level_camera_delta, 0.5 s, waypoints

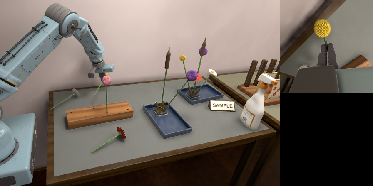R -174 550 1092, 20 97 15, 97 -18 -15, 5. Base. Camera 628, 3 50 87, 100 -7 0

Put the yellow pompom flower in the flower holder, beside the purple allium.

R579403438510517447501 B500500500
